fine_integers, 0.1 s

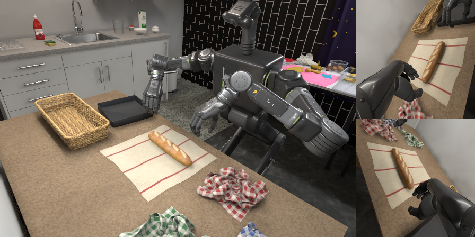R 431 -190 98, 0 0 -100, 80 60 0, 32, tips 15 24 125, 21 70 125, 4 71 125, -13 71 121, -28 73 109. L 453 128 151, 0 0 -100, -81 59 0, 32, tips 15 -23 124, 21 -70 125, 4 -71 125, -12 -71 122, -27 -73 109. Base. Camera 1006 583 603, -59 -64 -50, -75 66 4
43085,-19016,9828,14095,28057,-54,3162,1505,2379,12467,2104,7025,12540,370,7056,12499,-1263,7074,12149,-2763,7334,10925,45321,12774,15071,-14263,27941,-26,3200,1521,-2321,12426,2091,-6971,12516,411,-7069,12488,-1240,-7086,12164,-2744,-7312,10907,0,0,0

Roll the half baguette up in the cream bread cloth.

42587,-17736,8622,12861,28652,-56,3142,1517,2347,12473,2101,7010,12467,372,6986,12544,-1265,7067,12152,-2794,7276,10916,43814,12976,11469,-13034,28545,-21,3253,1533,-2259,12409,2088,-6990,12514,412,-7027,12535,-1242,-7080,12167,-2739,-7296,10906,-3,17,0
